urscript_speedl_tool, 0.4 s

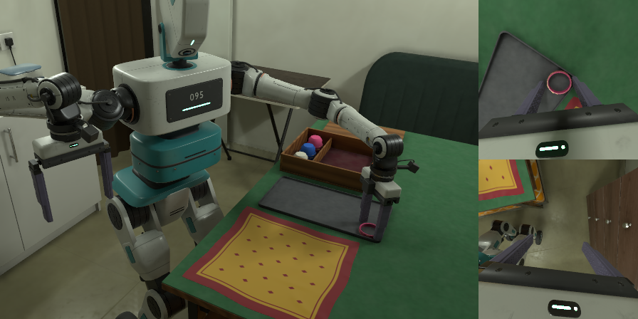R -337 538 793, 0 100 0, -74 0 -68, 128. L 404 742 1011, 0 100 0, 25 0 -97, 73. Base. Camera 766, 1 47 88, 100 -3 0

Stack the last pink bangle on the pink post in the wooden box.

speedl(in_tool([0.000, 0.000, 0.000, 0.00, 0.00, 0.00]), a=5) # right
rq_move(0) # right
speedl(in_tool([0.001, -0.033, 0.009, 0.00, 0.00, 0.00]), a=5) # left
rq_move(110) # left
set_base([0.000, 0.000, 0.000])
